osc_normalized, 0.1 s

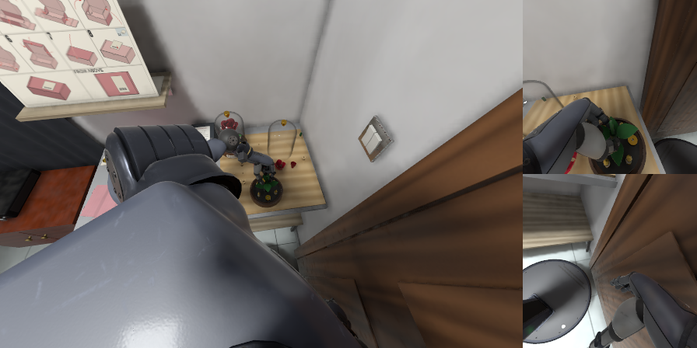R 153 -164 807, -43 0 -90, 89 15 -43, 96, tips 15 -12 123, 21 106 124, 4 106 125, -13 107 122, -28 104 102. L 312 289 918, -19 -43 -88, -94 34 4, 8, tips 15 -30 125, 15 -63 125, 6 -43 74, -10 -40 66, -22 -40 59. Base. Head 51 60. Camera 92 52 1537, 31 38 -87, 77 -63 0

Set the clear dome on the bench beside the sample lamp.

[0.000, 0.000, 0.000, 0.000, 0.000, 0.000, -1.00, 0.000, 0.000, 0.000, 0.000, 0.000, 0.000, 0.000, 0.000, 0.000, 0.000, 0.000, 0.000, 0.000, 0.000, 0.000, 0.000, 0.000, 0.038, 0.000, 0.000, 0.000, 0.82, 0.000, 0.000, 0.000, 0.000, 0.000, 0.000, 0.000, 0.000, 0.000, 0.000, 0.000, 0.000, 0.000, 0.000, 0.000, 0.000, 0.000, 0.000, 0.000, 0.000]
